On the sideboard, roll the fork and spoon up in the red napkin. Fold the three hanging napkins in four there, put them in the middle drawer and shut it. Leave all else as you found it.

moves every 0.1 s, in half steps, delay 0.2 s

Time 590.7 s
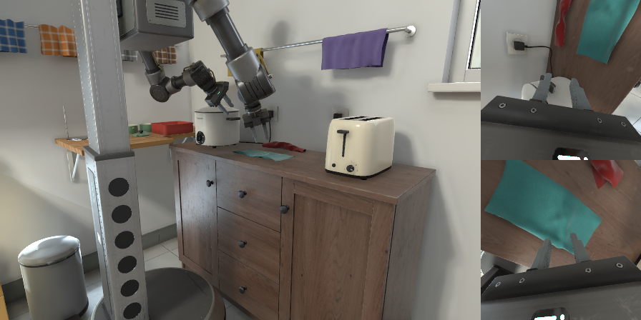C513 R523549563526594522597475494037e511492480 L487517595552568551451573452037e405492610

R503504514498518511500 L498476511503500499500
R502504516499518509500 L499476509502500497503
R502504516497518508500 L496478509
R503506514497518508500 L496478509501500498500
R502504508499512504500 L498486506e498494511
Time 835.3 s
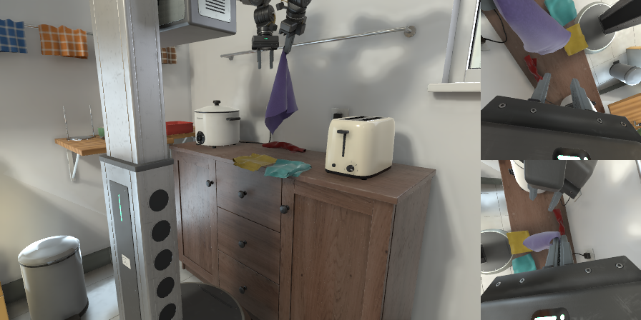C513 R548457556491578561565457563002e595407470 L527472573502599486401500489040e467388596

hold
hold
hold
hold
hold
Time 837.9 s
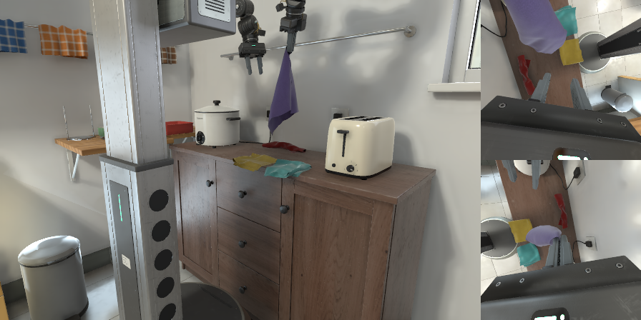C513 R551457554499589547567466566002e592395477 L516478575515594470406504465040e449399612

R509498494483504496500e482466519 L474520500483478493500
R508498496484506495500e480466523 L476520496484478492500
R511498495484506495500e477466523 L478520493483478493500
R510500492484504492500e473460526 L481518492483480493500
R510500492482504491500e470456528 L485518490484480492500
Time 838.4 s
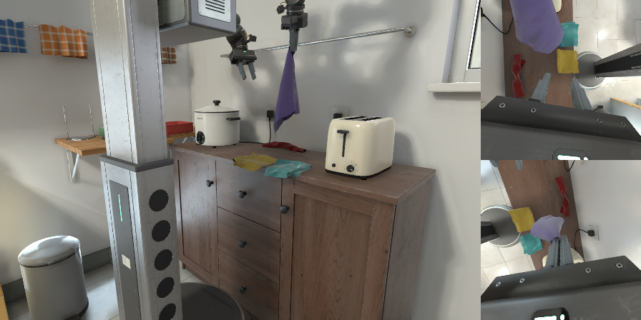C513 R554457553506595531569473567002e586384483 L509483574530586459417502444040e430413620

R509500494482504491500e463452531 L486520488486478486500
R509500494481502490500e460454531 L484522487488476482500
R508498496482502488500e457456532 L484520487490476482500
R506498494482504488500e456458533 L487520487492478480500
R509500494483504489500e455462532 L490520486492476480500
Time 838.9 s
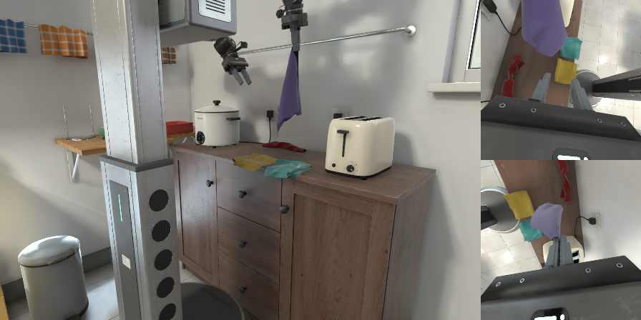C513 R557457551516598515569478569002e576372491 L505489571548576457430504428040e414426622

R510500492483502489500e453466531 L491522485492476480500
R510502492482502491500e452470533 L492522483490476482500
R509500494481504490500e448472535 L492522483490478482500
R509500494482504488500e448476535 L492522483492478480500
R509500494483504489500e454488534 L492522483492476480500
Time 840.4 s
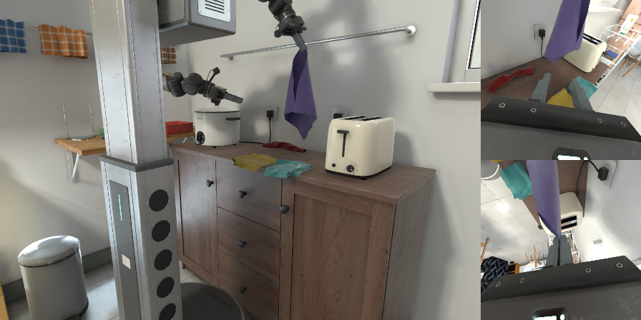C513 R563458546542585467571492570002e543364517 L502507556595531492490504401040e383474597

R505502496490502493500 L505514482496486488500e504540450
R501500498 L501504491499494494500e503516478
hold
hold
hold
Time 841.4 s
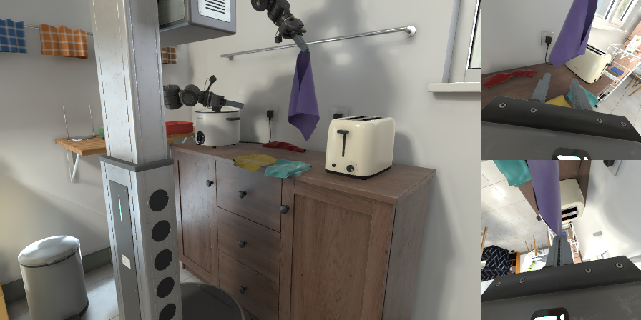C513 R565459545546578459571495570002e535369523 L503511552598520504504500400040e383486582

hold
hold
hold
hold
hold
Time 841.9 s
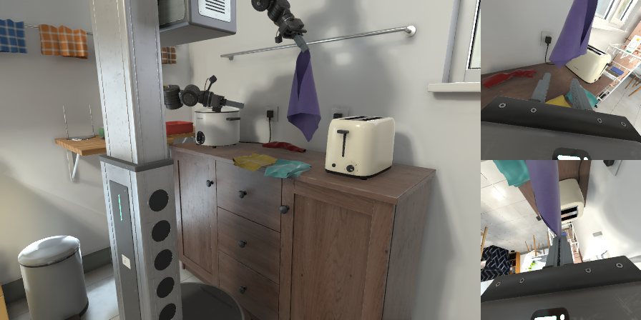C513 R565459545546579459571495570002e536369523 L503511551598520503504500400040e383487582

hold
hold
hold
hold
hold
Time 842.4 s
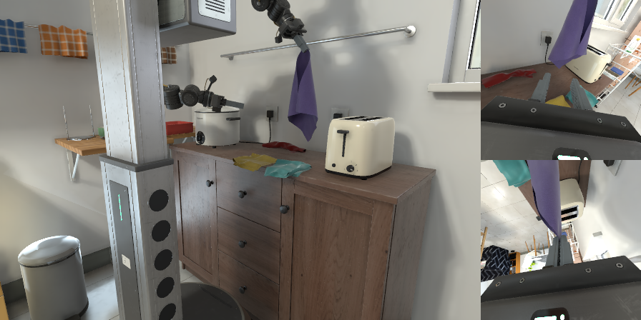C513 R565459545546579459571495570002e536369523 L503511551598520503504500400040e383487582

hold
hold
hold
hold
hold
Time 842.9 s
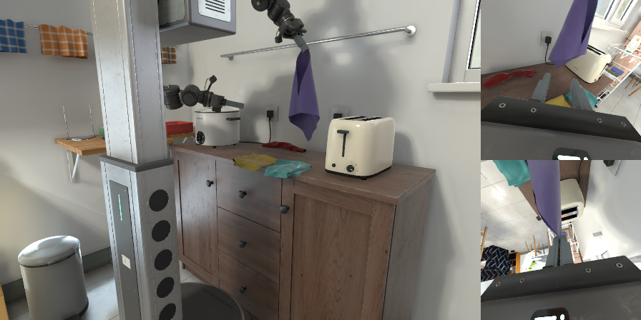C513 R565459545546579459571495570002e536369523 L503511551598520503504500400040e383487582

hold
hold
hold
hold
hold
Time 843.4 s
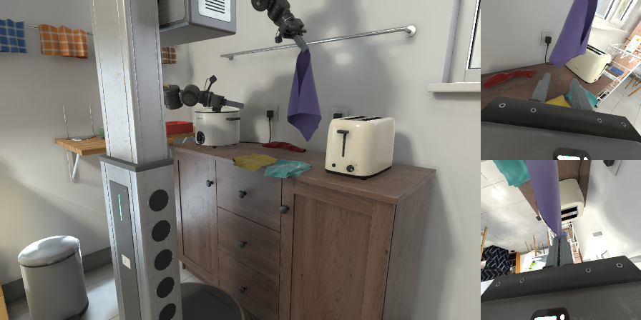C513 R565459545546579459571495570002e536369523 L503511551598520503504500400040e383487582

hold
hold
hold
hold
hold
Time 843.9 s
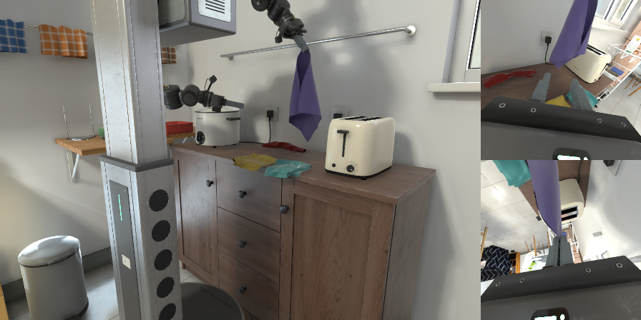C513 R565459545546579459571495570002e536369523 L503511551598520503504500400040e383487582

hold
hold
hold
hold
hold
hold
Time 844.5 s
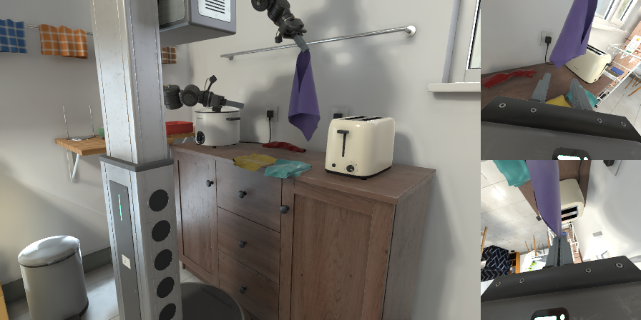C513 R565459545546579459571495570002e536369523 L503511551598520503504500400040e383487582

hold
hold
hold
hold
hold
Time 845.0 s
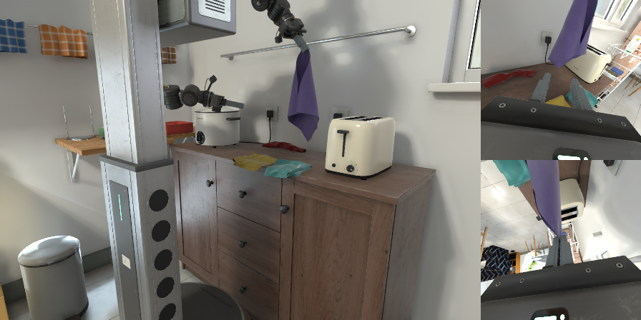C513 R565459545546579459571495570002e536369523 L503511551598520503504500400040e383487582

hold
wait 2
R497502493496500507500
R493504486494502513500
R490504482492502516500
R491504485490500515500e498498499
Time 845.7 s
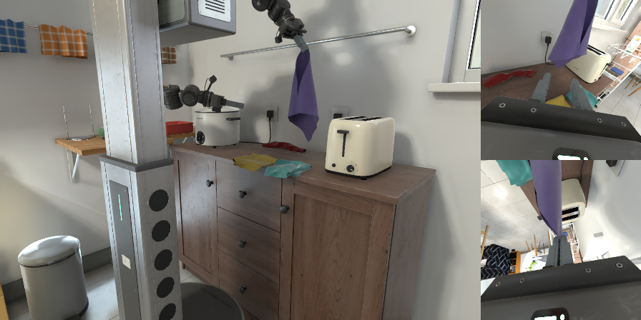C513 R564459544544579457572498570002e536369523 L503511551598520503504500400040e383487582

R491506485490500515500e493496500
R488504485493502514500e496494499
R489504483493502514500
R489504483490502515500
R490506482490502515500
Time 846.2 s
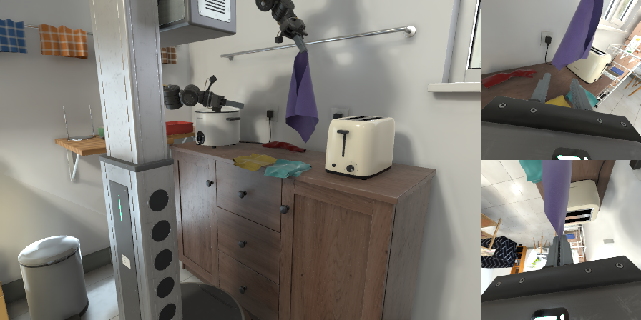C513 R562460540532581451572513568002e537368522 L503511551598520503504500400040e383487582

R491506485492500516500
R491506485492500516500
R491504485491502513500
R489504483491502513500
R489506483490502515500
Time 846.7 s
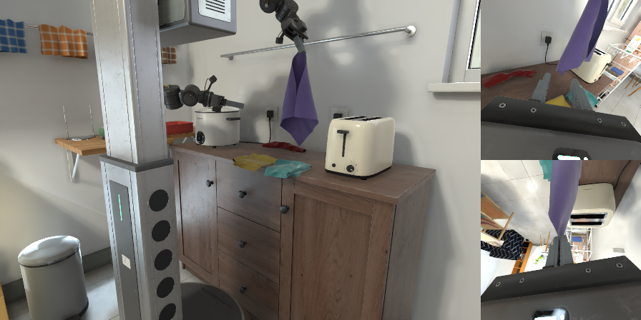C513 R559462536520580444569529566002e539370522 L503511551598520503504500400040e383487582

R492506483492500516500
R492504483492500516500
R489504483490502515500
R490504486491502513500e511518502
R494504491
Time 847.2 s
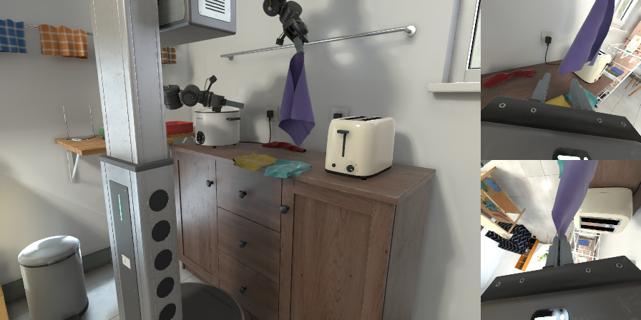C513 R557463531509577437565543563002e541372522 L503511551598520503504500400040e383487582

hold
hold
hold
hold
hold
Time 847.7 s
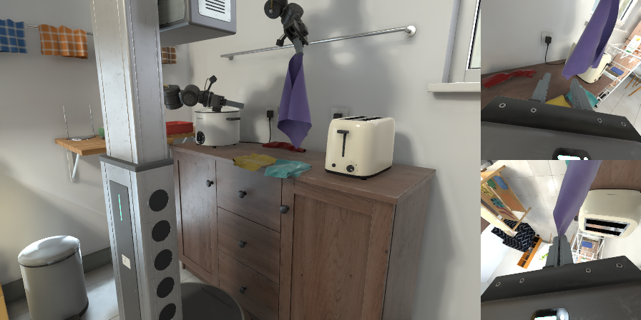C513 R556464530505576435563548561002e542375523 L503511551598520503504500400040e383486582

hold
hold
hold
hold
hold
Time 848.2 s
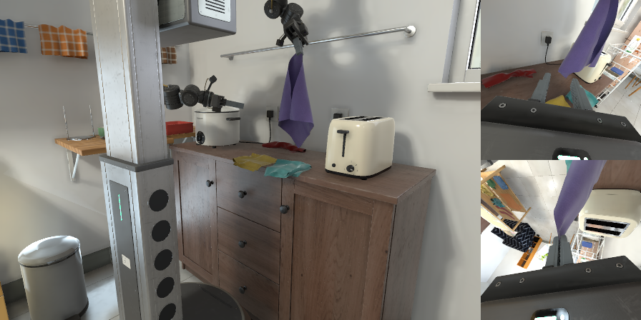C513 R556464530505576435563548561002e542375523 L503511551598520503504500400040e383486582

hold
hold
hold
hold
hold
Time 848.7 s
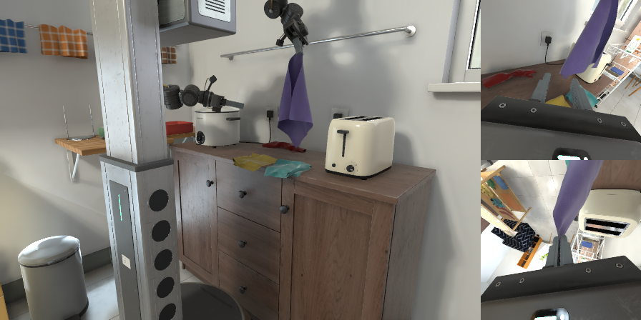C513 R556464530505576435563548561002e542375523 L503511551598520503504500400040e383486582

hold
hold
hold
hold
hold
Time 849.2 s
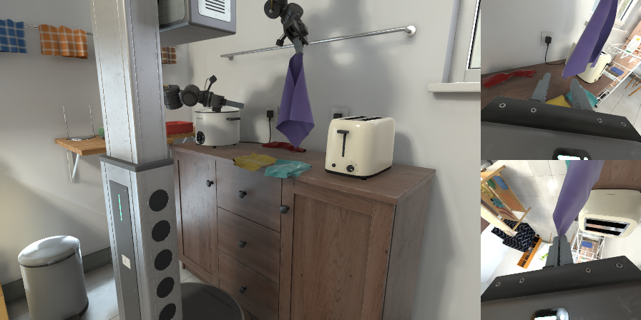C513 R556464530505576435563548561002e542375523 L503511551598520503504500400040e383486582

hold
hold
hold
hold
hold
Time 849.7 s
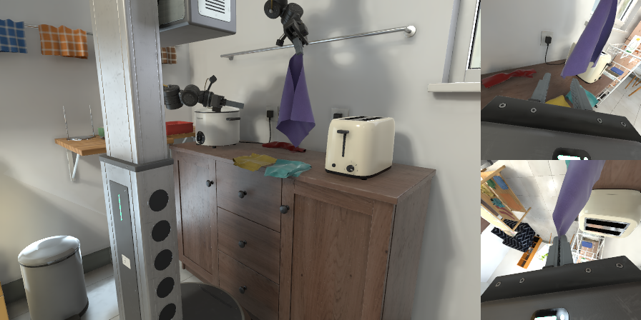C513 R556464530505576435563548561002e542375523 L503511551598520503504500400040e383486582

hold
hold
hold
hold
hold
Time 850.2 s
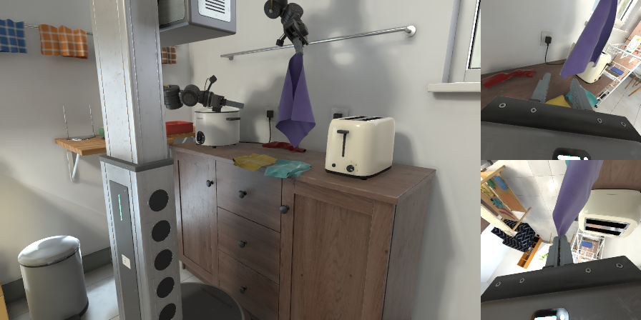C513 R556464530505576435563548561002e542375523 L503511551598520503504500400040e383486582

hold
hold
hold
hold
hold
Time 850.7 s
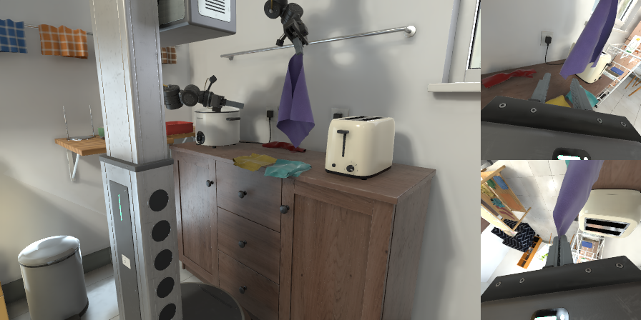C513 R556464530505576435563548561002e542375523 L503511551598520503504500400040e383486582

hold
hold
hold
hold
hold
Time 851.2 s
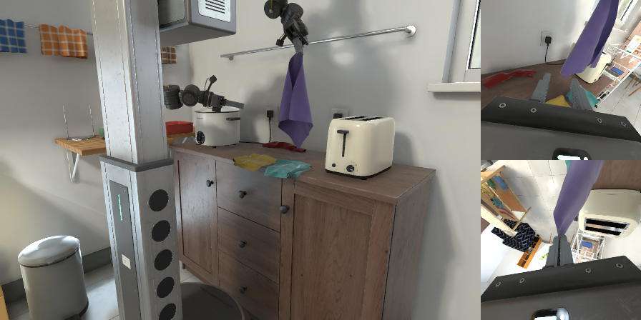C513 R556464530505576435563548561002e542375523 L503511551598520503504500400040e383486582

hold
hold
hold
hold
hold
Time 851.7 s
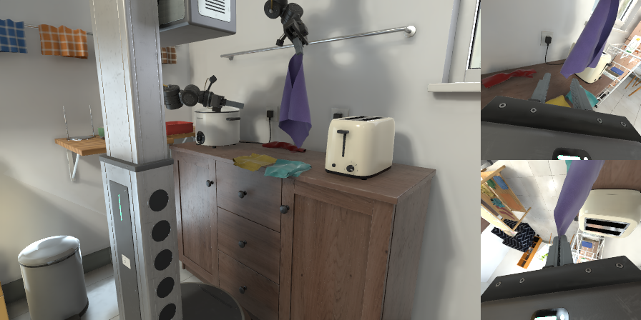C513 R556464530505576435563548561002e542375523 L503511551598520503504500400040e383486582

hold
hold
hold
hold
hold
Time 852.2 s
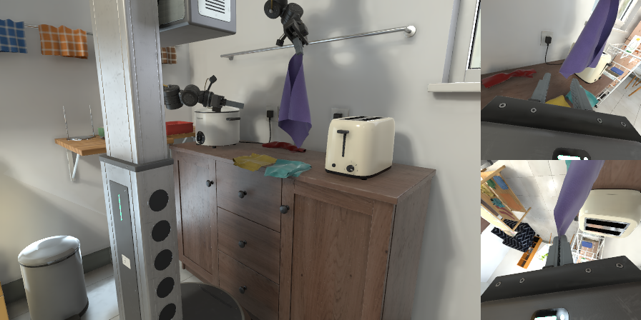C513 R556464530505576435563548561002e542375523 L503511551598520503504500400040e383486582

hold
hold
hold
hold
hold
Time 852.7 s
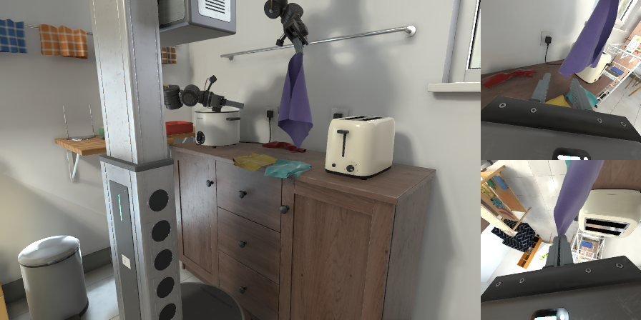C513 R556464530505576435563548561002e542375523 L503511551598520503504500400040e383486582

hold
hold
hold
hold
hold
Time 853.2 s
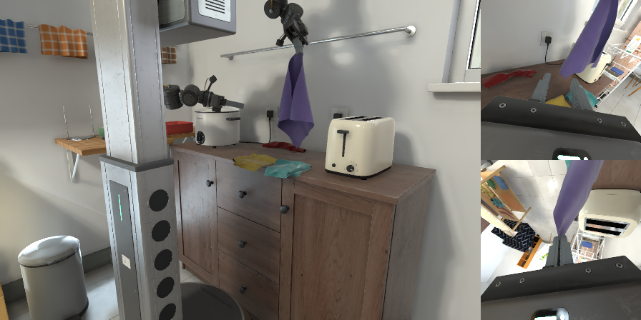C513 R556464530505576435563548561002e542375523 L503511551598520503504500400040e383486582

hold
hold
hold
hold
hold
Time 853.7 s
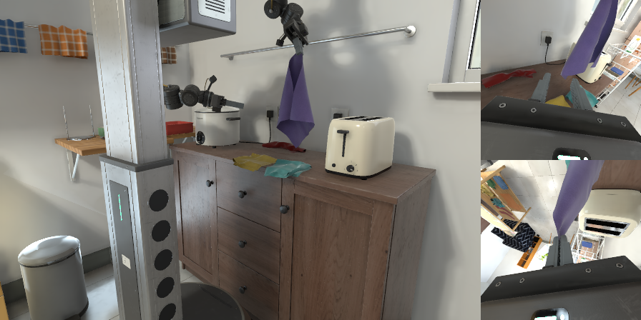C513 R556464530505576435563548561002e542375523 L503511551598520503504500400040e383486582

hold
hold
hold
L519492479501504498500
L539486456499506497497
L547484447499508494500
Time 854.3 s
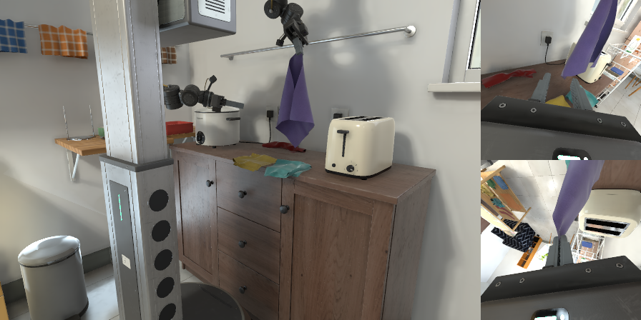C513 R556464530505576435563548561002e542375523 L503511551598520503504500400040e383486582

L546484449501510496500
L544484455501510496500
L542486458498508496496e549512491
L541486460498508496500
L541488463501510496500
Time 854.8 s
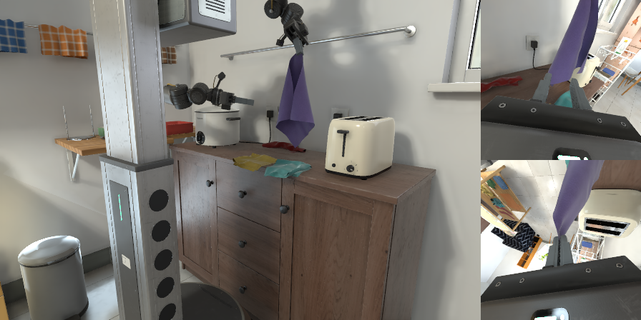C513 R556464530505576435563548561002e542374523 L515507539599517496496500400037e394492578

L543488464501510496500
L542490465501508496497
L541490470499508494500
L540492472499510494500
L538494472499510497500e546498499
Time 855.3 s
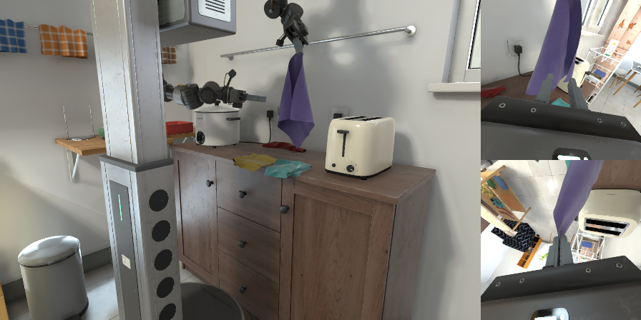C513 R556464530505576435563548561002e542375523 L526504529599512488488500401030e406494575

L537494474499508497496e543496500
L537496477501508496500
L533498479501508496500
L520500487499506497500
hold
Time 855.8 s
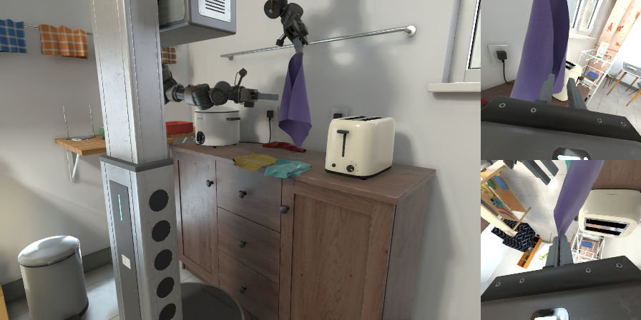C513 R556464530505576435563548561002e542374523 L537502522598508480480500402026e418494573

hold
hold
hold
L501500498
hold
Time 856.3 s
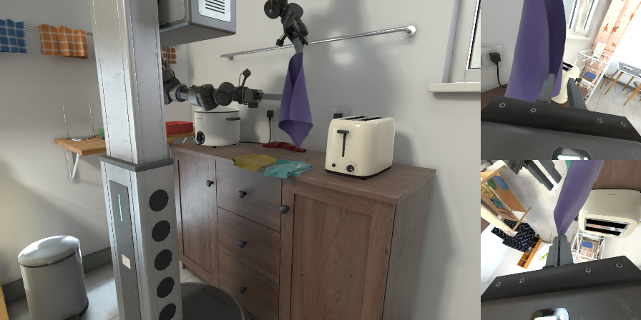C513 R556464530505576435563548561002e542375523 L539502520597507478478500403026e421494573

L501500498
L518500495
L538500489
L548498489
L545498489
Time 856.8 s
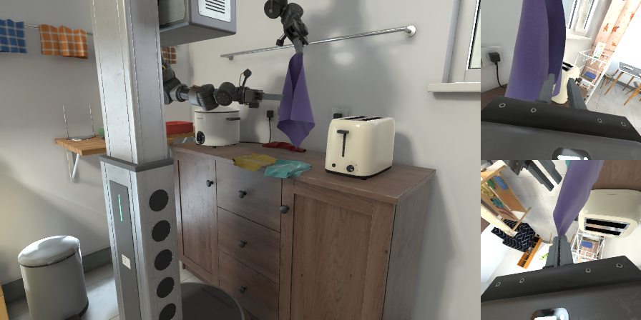C513 R556464530505576435563548561002e542375523 L541502520597507478478500403026e422494572

L534500492
L522500495
L512502501500502500500
L505506503
L502512504500504500500
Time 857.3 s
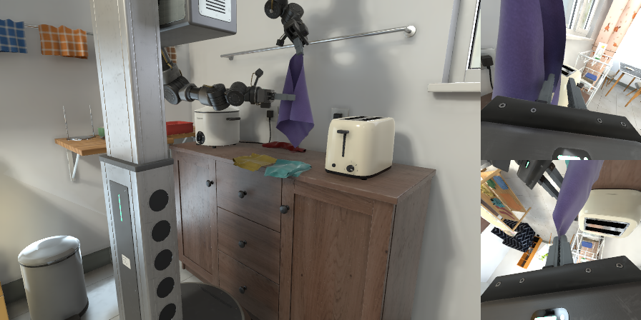C513 R556464530505576435563548561002e542375523 L551502517597507478478500403026e431494568

L501518503
L501524503500504500500
L501530503500504500500e504498505
L499532504500504500500
L498536503500504500500
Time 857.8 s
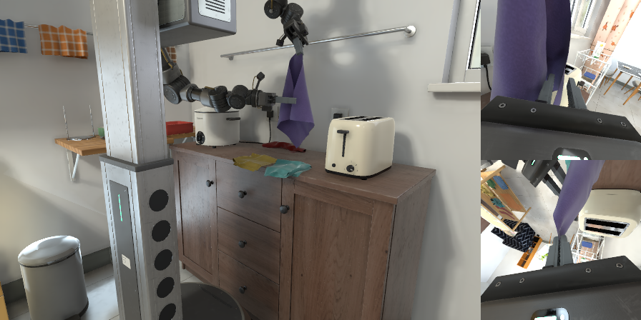C513 R556464530505576435563548561002e542375523 L552507518596507474474500403026e432493569

L495542504500504500500
L495542504
L498526503500502500500
L499510502
hold
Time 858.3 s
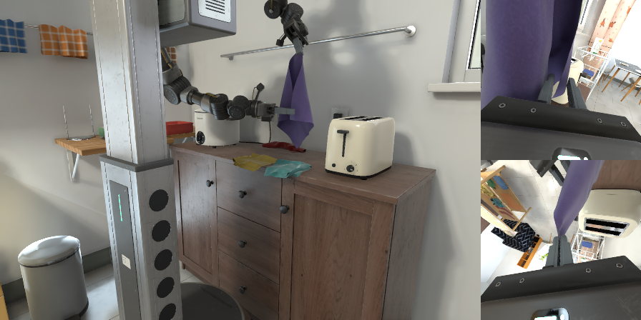C513 R556464530505576435563548561002e542375523 L551516519596506472472500404026e431494568

hold
hold
L506504494502514501496
L511508491502526501490
L512506493500526500484
